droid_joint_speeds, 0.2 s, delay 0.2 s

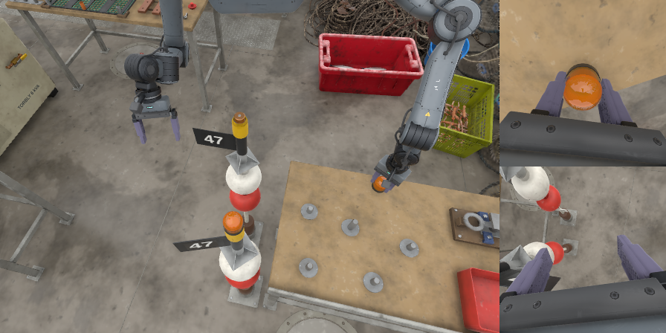R joints -8 10 -2 134 43 -104 140, 410 -299 1110, 43 5 -90, 10 -100 0, 94. L joints 75 50 -125 71 -43 3 -111, 461 453 883, 1 1 -100, -73 -69 -1, 47. Torso joints 611. Base. Camera 932 -14 1808, -51 -1 -86, 0 100 -1

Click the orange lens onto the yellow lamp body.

[-0.01, -0.02, -0.01, -0.01, 0.01, 0.02, -0.01, 0.00, 0.32, -0.34, -0.11, 0.17, -0.21, 0.01, -0.19, 0.60, 0.006, 0.000, 0.000, 0.00]
